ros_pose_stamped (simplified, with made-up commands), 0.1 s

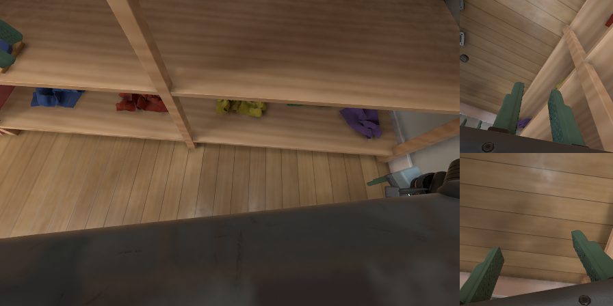R 314 -442 375, -1 -1 -100, 98 18 -1, 80. L 519 247 743, 3 -25 -97, 100 8 1, 30. Base. Head -6 69. Camera 294 -6 893, 36 -4 -93, -10 -100 0
right_pose: {position: {x: 0.3138, y: -0.4420, z: 0.3746}, orientation: {x: -0.641, y: -0.768, z: 0.004, w: 0.001}}
right_gripper: {position: 0.0800}
left_pose: {position: {x: 0.5189, y: 0.2473, z: 0.7427}, orientation: {x: 0.673, y: 0.729, z: -0.083, w: 0.096}}
left_gripper: {position: 0.0297}
base: {forward: 0.0000, left: 0.0000, turn_left: 0.000}
head: {pan: -0.099, tilt: 1.201}

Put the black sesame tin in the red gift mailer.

right_pose: {position: {x: 0.2832, y: -0.4060, z: 0.3336}, orientation: {x: -0.631, y: -0.776, z: -0.003, w: 0.006}}
left_pose: {position: {x: 0.5189, y: 0.2473, z: 0.7420}, orientation: {x: 0.673, y: 0.729, z: -0.083, w: 0.096}}
base: {forward: 0.0001, left: 0.0000, turn_left: 0.000}
head: {pan: -0.100, tilt: 1.200}
